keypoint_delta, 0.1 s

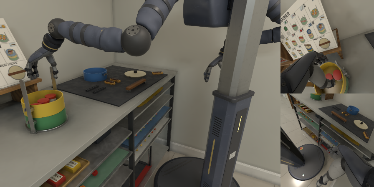R 458 374 1129, 15 92 -36, -97 21 12, 96, tips 15 -12 123, 21 106 124, 4 106 125, -13 107 122, -28 104 102. L -397 257 807, 1 99 11, 100 0 -10, 69, tips 15 -7 124, 21 -89 125, 4 -91 125, -13 -93 122, -27 -90 109. Base. Camera 1253, 0 39 92, 100 0 0

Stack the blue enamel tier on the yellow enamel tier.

R500500500t500500500i500500500m500500500r500500500l500500500 L500447503478500501524500498t500487500i500512500m500512500r500511500l500513500 B500500500
